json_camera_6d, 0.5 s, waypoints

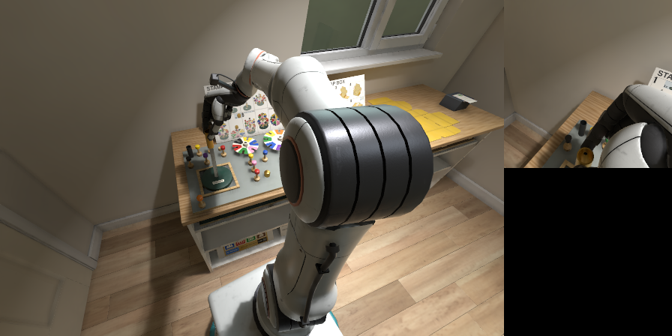R -155 -127 694, -35 80 49, -53 -60 60, 7, tips 22 48 176, 23 87 177, 9 64 89, -15 61 79, -31 60 72. Camera 688, 0 -69 -72
{"arm": {"position": [-0.155, -0.127, 0.694], "rotation": [-0.774, 0.045, -0.632, -0.525, -0.603, 0.600], "gripper": 0.007, "thumb": [0.022, 0.048, 0.176], "index": [0.023, 0.087, 0.177], "middle": [0.009, 0.064, 0.089], "ring": [-0.015, 0.061, 0.079], "little": [-0.031, 0.060, 0.072]}}

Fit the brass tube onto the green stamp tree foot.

{"arm": {"position": [-0.158, -0.128, 0.696], "rotation": [-0.755, 0.065, -0.652, -0.557, -0.588, 0.586], "gripper": 0.000, "thumb": [0.023, 0.065, 0.171], "index": [0.025, 0.072, 0.172], "middle": [0.009, 0.064, 0.088], "ring": [-0.015, 0.062, 0.079], "little": [-0.031, 0.060, 0.072]}}
